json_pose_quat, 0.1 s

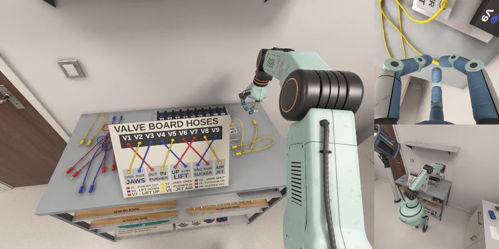R 605 -164 993, 0 0 -100, 99 -13 0, 14, tips 0 -17 144, 11 7 143, -13 7 143. Base. Camera 52 202 1524, 67 -7 -74, -10 -99 0
{"arm": {"position": [0.605, -0.164, 0.993], "rotation": [0.001, 0.753, 0.658, 0.001], "gripper": 0.014, "thumb": [0.000, -0.017, 0.144], "index": [0.011, 0.007, 0.143], "middle": [-0.013, 0.007, 0.143]}, "base": [0.000, 0.000, 0.000]}

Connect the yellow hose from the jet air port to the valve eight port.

{"arm": {"position": [0.610, -0.182, 0.981], "rotation": [0.004, 0.844, 0.536, 0.004], "gripper": 0.019, "thumb": [0.000, -0.022, 0.146], "index": [0.019, 0.011, 0.146], "middle": [-0.019, 0.011, 0.146]}}
